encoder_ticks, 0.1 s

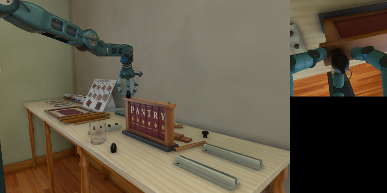R joints -60 69 23 17 -71 140, 378 530 237, 4 -22 -97, 13 -97 23, 43, tips 0 -30 152, 26 15 152, -25 15 152. Torso joints 826. Base. Camera 600 -591 364, -11 99 -13, 99 11 -2
1368,2830,2315,2240,1241,3636,43,0,-30,152,26,15,152,-25,15,152,826,0,0,2048

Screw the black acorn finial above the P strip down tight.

1373,2852,2267,2335,1144,3270,43,0,-30,152,26,15,152,-26,15,152,826,0,0,2048
